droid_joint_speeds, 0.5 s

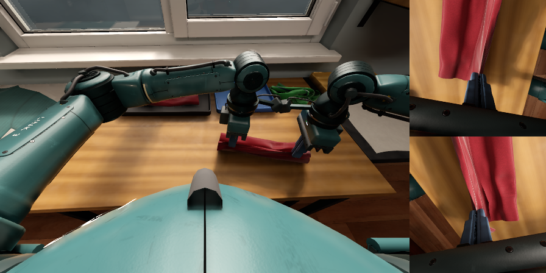R joints 87 68 -88 128 -88 91 -18, 337 -259 69, -7 1 -100, 98 -21 -7, 2. L joints 81 0 -82 90 85 -99 -13, 372 -82 70, -6 2 -100, -98 20 6, 2. Torso joints 310. Base. Head 0 52. Camera 105 0 432, 62 0 -78, 0 -100 0

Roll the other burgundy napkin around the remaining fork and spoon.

[-0.01, -0.12, 0.02, -0.32, 0.07, 0.05, -0.20, 1.00, 0.02, -0.11, 0.03, -0.41, 0.05, -0.03, -0.29, 1.00, 0.000, 0.000, 0.000, 0.000, 0.00, 0.00]
